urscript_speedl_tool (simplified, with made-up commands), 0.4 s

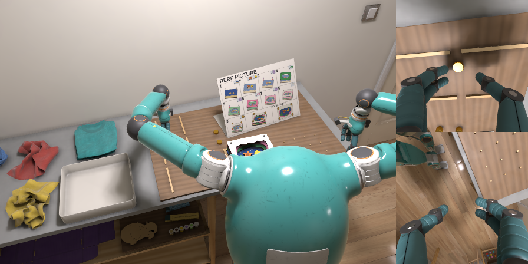R 576 987 901, -1 100 -1, 14 1 99, 49, tips 0 -34 145, 12 32 146, -12 32 146. L -194 1109 1125, 1 100 -2, -11 2 99, 49, tips 0 34 146, 12 -32 146, -12 -32 147. Base. Camera 1174, -3 71 71, 100 4 0

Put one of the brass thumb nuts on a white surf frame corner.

right: speedl(in_tool([0.000, 0.000, 0.000, 0.00, 0.00, 0.00]), a=5)
right: rq_move(156)
right: set_thumb([0.000, 0.000, 0.000])
right: set_index([0.000, 0.000, 0.000])
right: set_middle([0.000, 0.000, 0.000])
left: speedl(in_tool([0.011, -0.011, 0.058, 0.00, 0.00, 0.00]), a=5)
left: rq_move(179)
left: set_thumb([0.000, -0.014, 0.000])
left: set_index([0.000, 0.013, 0.000])
left: set_middle([0.000, 0.014, 0.000])
set_base([0.000, 0.000, 0.000])
